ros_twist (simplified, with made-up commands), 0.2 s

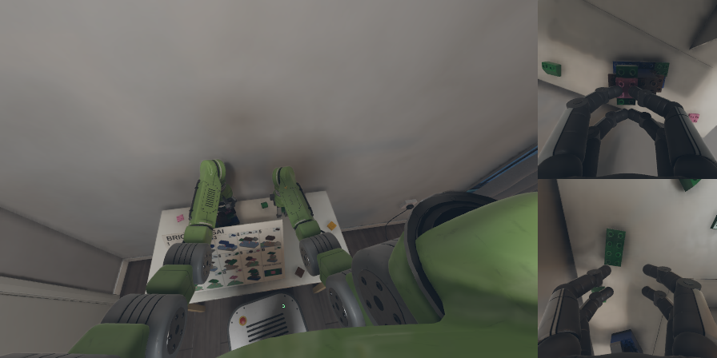R 508 -201 70, -1 1 -100, -100 10 1, 44, tips 18 -30 147, 18 30 146, -18 30 147, -18 -30 147. L 563 48 129, -1 1 -100, -23 97 1, 7, tips 18 8 146, 18 -15 146, -18 -4 144, -18 7 144. Base. Camera 105 -22 911, 57 -17 -81, -29 -96 0

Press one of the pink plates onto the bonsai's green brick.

right_twist: {linear: {x: 0.000, y: 0.000, z: 0.000}, angular: {x: 0.00, y: 0.00, z: 0.00}}
right_gripper: {position: 0.044}
right_thumb: {thumb_x: 0.000, thumb_y: 0.000, thumb_z: 0.000}
right_index: {index_x: 0.000, index_y: 0.000, index_z: 0.000}
right_middle: {middle_x: 0.000, middle_y: 0.000, middle_z: 0.000}
right_ring: {ring_x: 0.000, ring_y: 0.000, ring_z: 0.000}
left_twist: {linear: {x: 0.004, y: 0.002, z: 0.005}, angular: {x: 0.00, y: 0.00, z: 0.00}}
left_gripper: {position: 0.000}
left_thumb: {thumb_x: 0.000, thumb_y: 0.051, thumb_z: 0.021}
left_index: {index_x: 0.000, index_y: -0.057, index_z: 0.028}
left_middle: {middle_x: 0.000, middle_y: -0.059, middle_z: 0.030}
left_ring: {ring_x: 0.000, ring_y: 0.053, ring_z: 0.029}
cmd_vel: {linear: {x: 0.000, y: 0.000}, angular: {z: 0.00}}
